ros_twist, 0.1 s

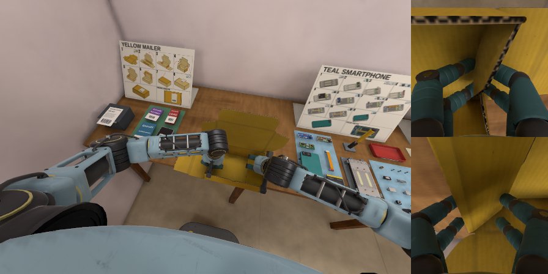R 433 -145 55, 52 -1 -85, 3 100 1, 48, tips 18 -30 131, 19 34 131, -19 31 132, -19 -30 132. L 415 55 15, 15 8 -99, 4 100 8, 0, tips 19 3 129, 19 -12 128, -19 -5 127, -19 10 129. Base. Head 12 55. Camera 126 23 629, 56 11 -82, 21 -98 0

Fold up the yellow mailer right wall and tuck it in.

right_twist: {linear: {x: 0.000, y: 0.000, z: 0.000}, angular: {x: 0.00, y: 0.00, z: 0.00}}
right_gripper: {position: 0.045}
right_thumb: {thumb_x: 0.000, thumb_y: 0.000, thumb_z: 0.000}
right_index: {index_x: 0.000, index_y: 0.000, index_z: 0.000}
right_middle: {middle_x: 0.000, middle_y: 0.000, middle_z: 0.000}
right_ring: {ring_x: 0.000, ring_y: 0.000, ring_z: 0.000}
left_twist: {linear: {x: 0.000, y: 0.000, z: 0.000}, angular: {x: 0.00, y: 0.00, z: 0.00}}
left_gripper: {position: 0.000}
left_thumb: {thumb_x: 0.000, thumb_y: 0.000, thumb_z: 0.000}
left_index: {index_x: 0.000, index_y: 0.000, index_z: 0.000}
left_middle: {middle_x: 0.000, middle_y: 0.000, middle_z: 0.000}
left_ring: {ring_x: 0.000, ring_y: 0.000, ring_z: 0.000}
cmd_vel: {linear: {x: 0.000, y: 0.000}, angular: {z: 0.00}}
head: {pan: 0.00, tilt: 0.00}
